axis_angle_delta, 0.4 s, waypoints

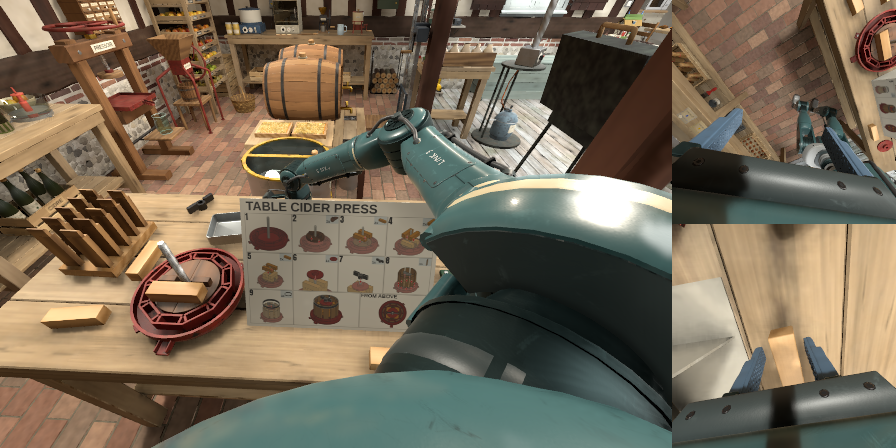R 534 -381 44, -1 0 -100, 72 -70 -1, 54. L 333 363 536, 0 0 -100, 0 -100 0, 110. Base. Head -46 43. Camera 87 -60 598, 51 -53 -68, -72 -70 0

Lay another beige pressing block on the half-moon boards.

right position: 0.0 0.0 -0.8; rotation: -0.11 -0.34 0.93 0.5
left position: 0.0 0.0 -0.1
base: 0.0 0.0 0.0
head: 0.2 0.0
